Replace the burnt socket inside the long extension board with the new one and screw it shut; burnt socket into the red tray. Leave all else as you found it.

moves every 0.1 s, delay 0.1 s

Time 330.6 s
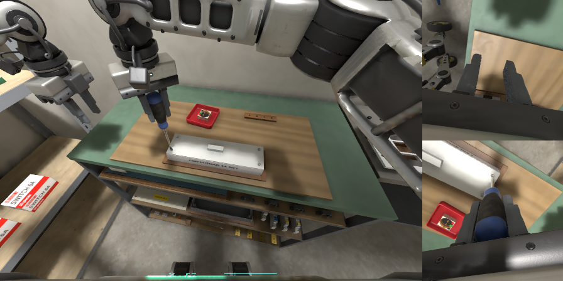C551 R469564323500600500405500469029e539515306 L417573333500600500520500598032e381516271 E500550

R500503501500557500500
R500503500500557500500
R500503501500557500500
R500503500500553500500
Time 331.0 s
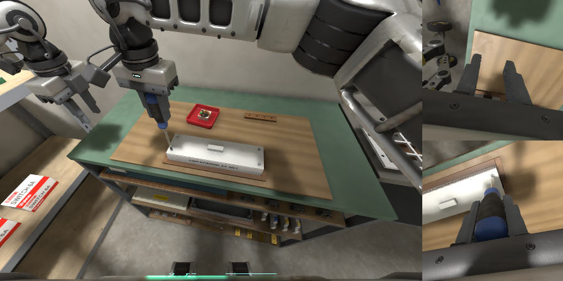C551 R469564323500600500413500549029e539513305 L417573333500600500520500598032e381516271 E500550

R500503500500534500500
R500503500500513500500
hold
hold
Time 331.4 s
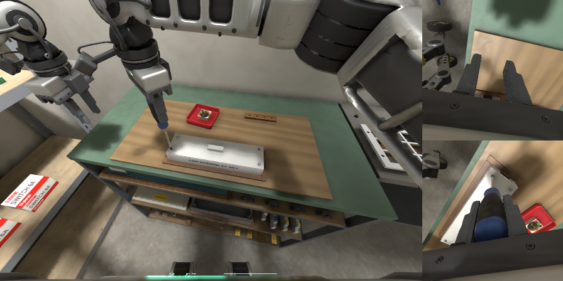C551 R469564323500600500439500579029e539513305 L417573333500600500520500598032e381516271 E500550

R500500500500509500500
R500497500500512500500
R500496500500489500500
R500496500500461500500
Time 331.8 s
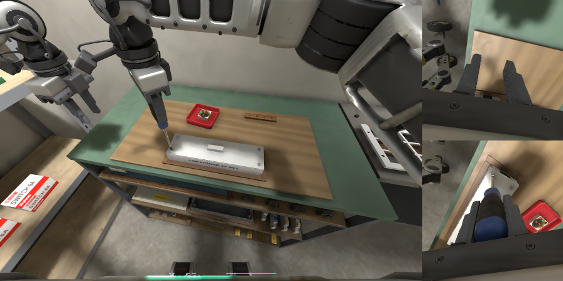C551 R469563323500600500445500584029e539512305 L417573333500600500520500598032e381516271 E500550

R499499500500447500500
R499500500500445500500
R500500499500444500500
R501499499500444500500
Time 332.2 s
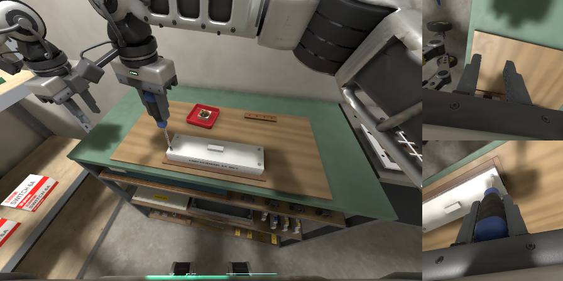C551 R469563323500600500402500522029e539514305 L417573333500600500520500598032e381516271 E500550

R500499500500444500500
R500500500500444500500
R500501500500444500500
R501500500500445500500
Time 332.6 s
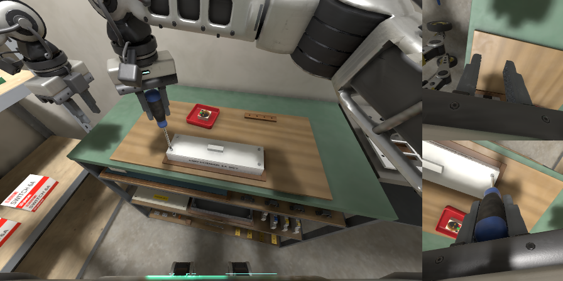C551 R469563323500600500418500443029e539515306 L417573333500600500520500598032e381516271 E500550

R501499500500445500500
R500500500500444500500
R500500500500444500500
R500500500500444500500
